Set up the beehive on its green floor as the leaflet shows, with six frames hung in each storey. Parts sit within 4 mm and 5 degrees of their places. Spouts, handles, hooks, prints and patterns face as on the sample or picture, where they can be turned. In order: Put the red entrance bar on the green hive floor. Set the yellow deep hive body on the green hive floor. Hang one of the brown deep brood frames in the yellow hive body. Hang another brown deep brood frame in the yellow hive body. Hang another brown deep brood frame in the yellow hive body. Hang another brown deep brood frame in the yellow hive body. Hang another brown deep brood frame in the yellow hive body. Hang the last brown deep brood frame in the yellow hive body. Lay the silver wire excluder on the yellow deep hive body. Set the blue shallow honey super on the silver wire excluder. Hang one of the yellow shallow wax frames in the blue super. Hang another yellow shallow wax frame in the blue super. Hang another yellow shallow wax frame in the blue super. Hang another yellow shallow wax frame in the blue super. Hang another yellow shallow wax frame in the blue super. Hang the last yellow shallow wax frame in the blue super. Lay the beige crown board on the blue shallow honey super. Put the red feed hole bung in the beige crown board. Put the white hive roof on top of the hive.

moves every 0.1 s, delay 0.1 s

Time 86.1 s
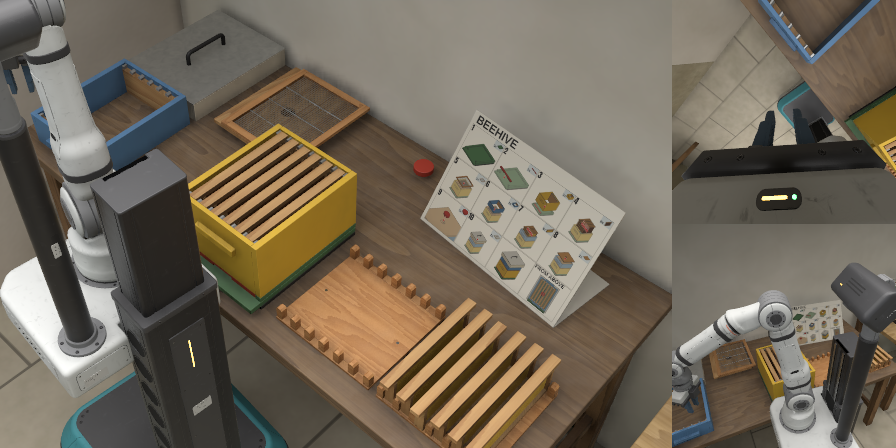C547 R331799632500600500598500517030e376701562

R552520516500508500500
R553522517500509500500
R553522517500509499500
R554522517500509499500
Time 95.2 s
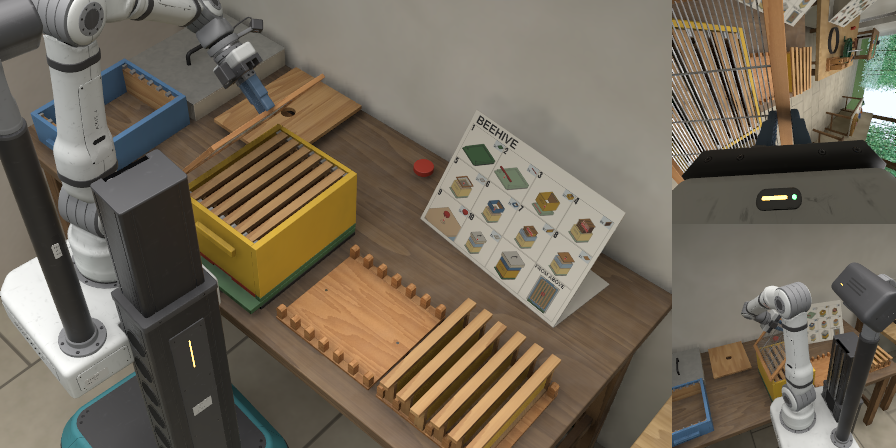C547 R467784595556565449547424455020e393700556

R513528486507500509500
R517533483510500511500
R519535482512500513500
R518533483513500513500
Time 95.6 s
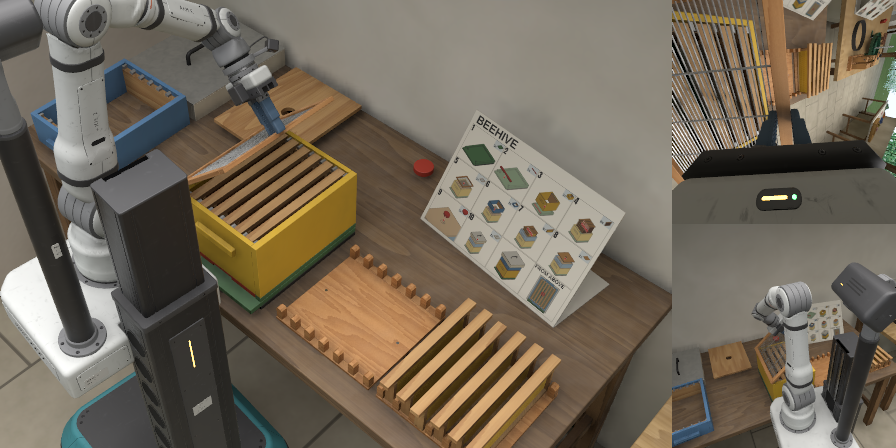C547 R473797588546578458558438447020e395700555

R517532484514500514500
R515533485513500514500
R513534487513500513500
R512535489513500513500
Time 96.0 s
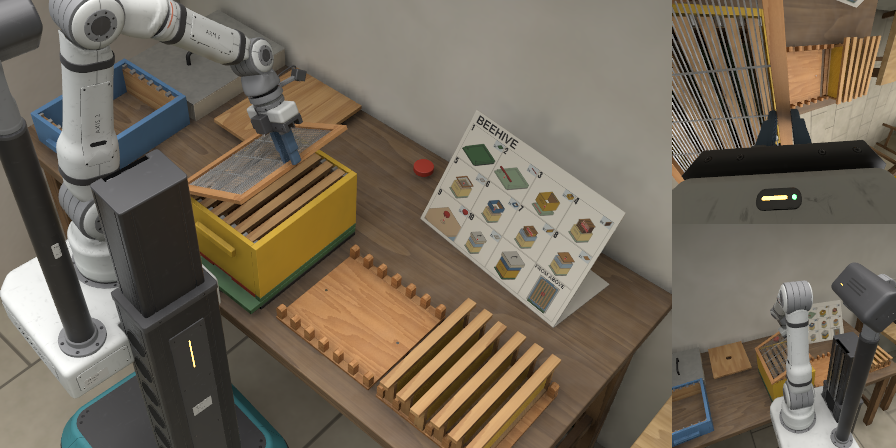C547 R480811582528592474568462438020e402701556

R510535491513500513500
R509536493512500513500
R506535494512500513500
R504533495511500512500
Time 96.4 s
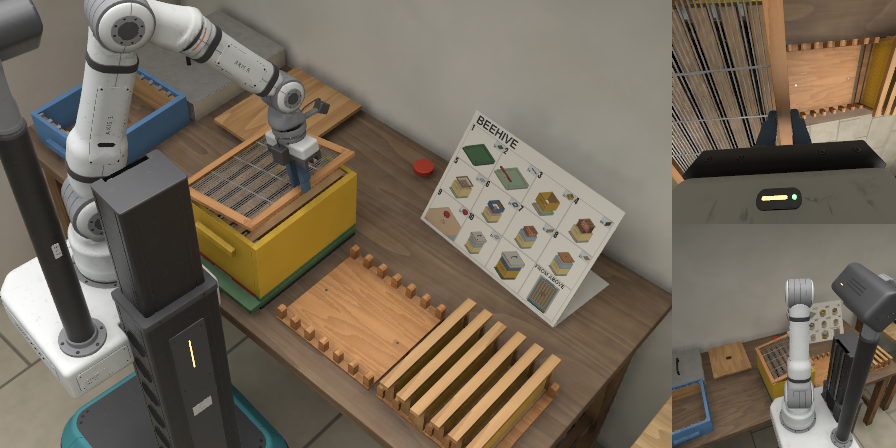C547 R483826579509599491573487433020e416704558

R502525497509500509500
R501517499506500506500
R500508500503500503500
R500504500501500501510
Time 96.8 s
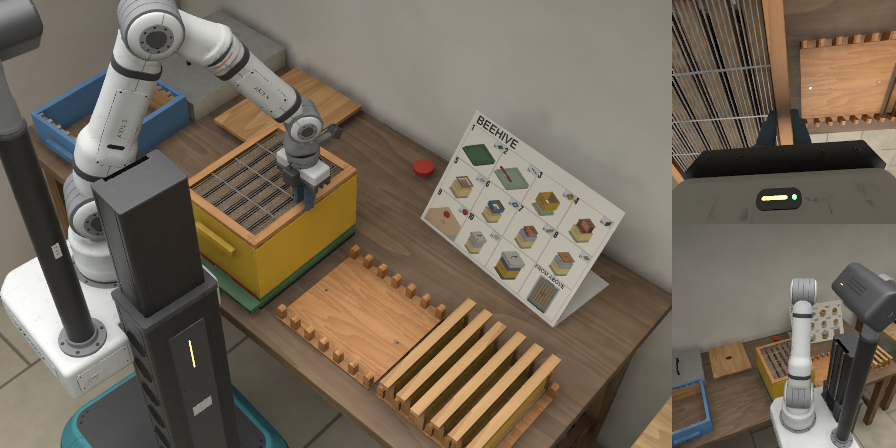C547 R484834578499600501574501432020e425707558

R500501500500500500508
hold
hold
hold
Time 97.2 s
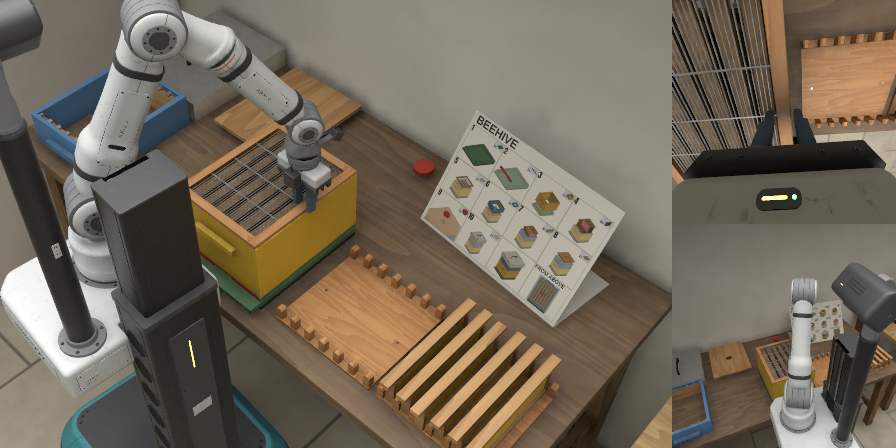C547 R484835578499600501574501432028e425708558

hold
R499489501
R495480504500500500508
R483481516
R470490528
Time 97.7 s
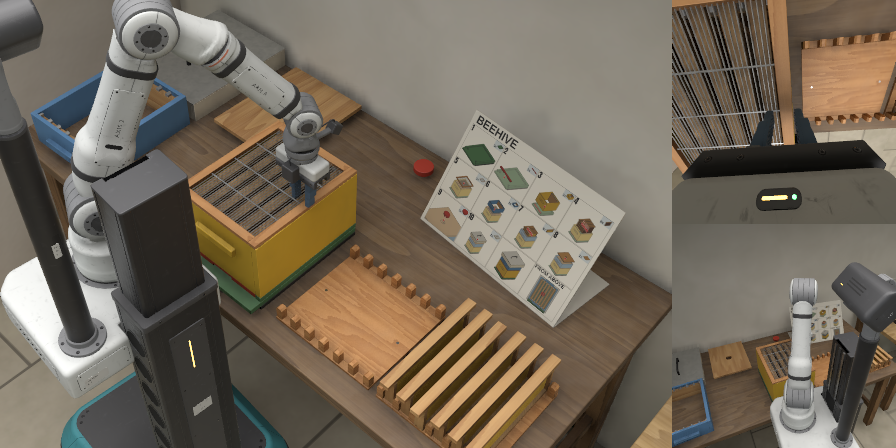C547 R481829581499600501574501432036e420705558

R462497536500499500500
R458499538
R458500538
R459499539500500500500
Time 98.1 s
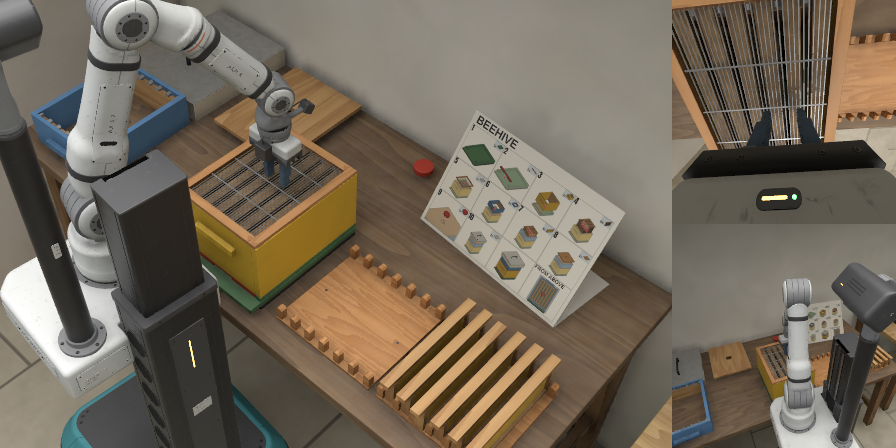C547 R465828596500600501574501433036e411703561

R458500539
R458500539
R458500538
R458500539500499501500
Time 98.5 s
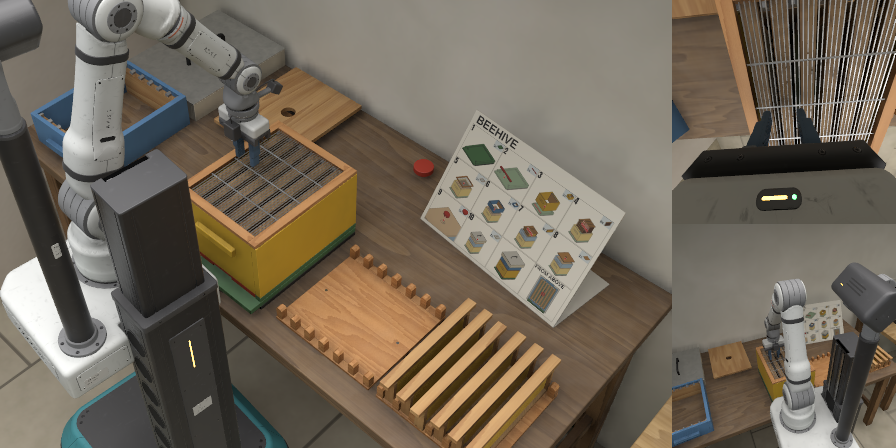C547 R448828611500600500574500433036e404702565

R458502539
R459505539
R459508539501500500500
R459510538
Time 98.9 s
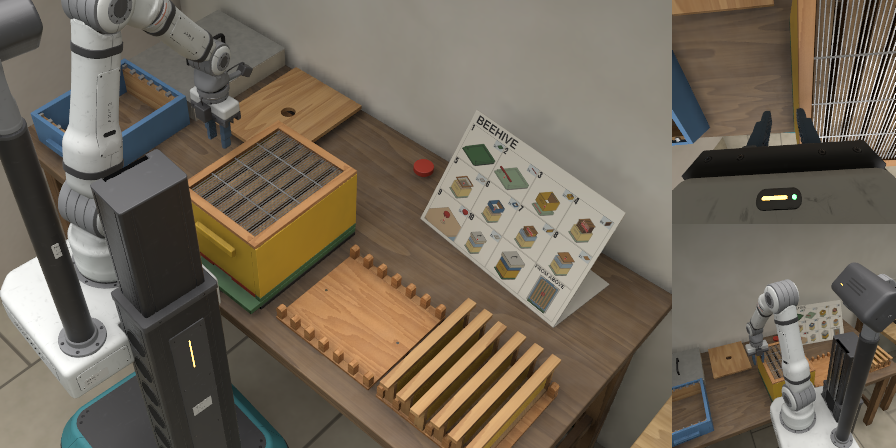C547 R431830627500600500575500434036e401703571

R459513538
R460516538
R460518538500499501500
R460518538
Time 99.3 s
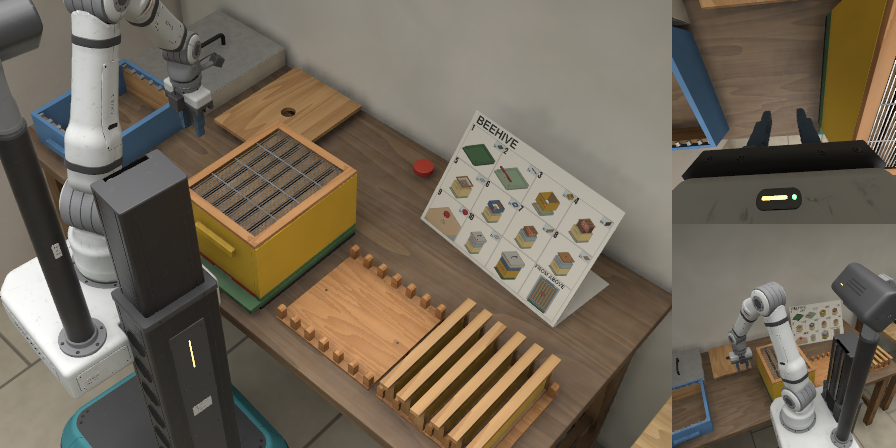C547 R414836642500600500575500434036e397707584

R460517538
R460517537
R461518537
R461518537
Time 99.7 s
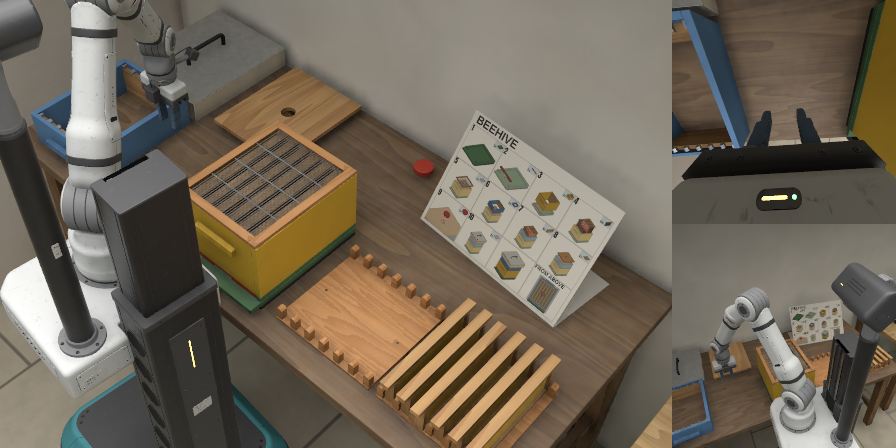C547 R398843657500600500575500434036e392713597

R460518538
R460517537500499500500
R462517535
R466516532
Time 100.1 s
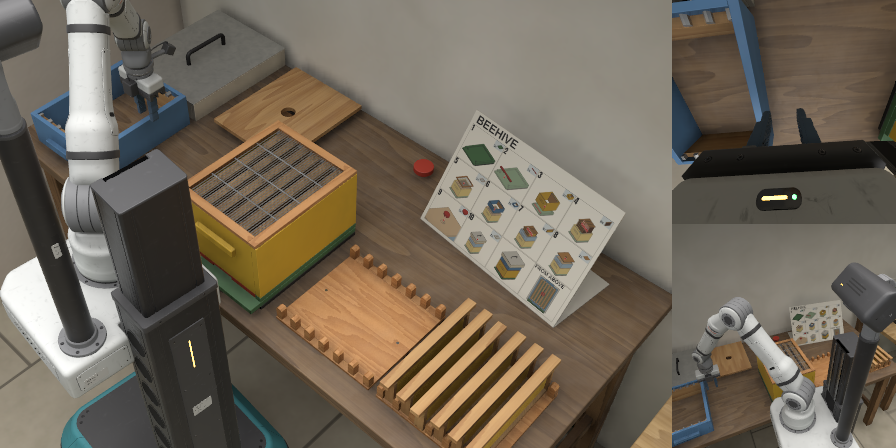C547 R382850672500600500576499435036e384722610

R476516523
R487515513
R496510504
hold
